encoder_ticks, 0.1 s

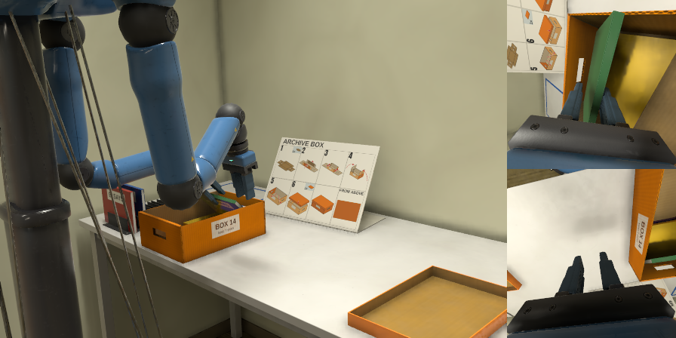R joints -27 5 113 -5 -109 24, 443 -46 212, 17 0 -98, -3 100 0, 30. L joints -1 -8 103 -2 -53 93, 538 217 135, 67 2 -74, -74 -2 -67, 32. Torso joints 787. Base. Camera -500 -1191 617, 63 74 -22, 75 -66 -5
1735,2107,3338,1995,803,2321,30,2041,1962,3220,2026,1441,3104,32,787,0,0,2048

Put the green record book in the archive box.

1736,2106,3338,1996,802,2321,30,2042,1962,3221,2027,1439,3104,32,787,0,0,2048
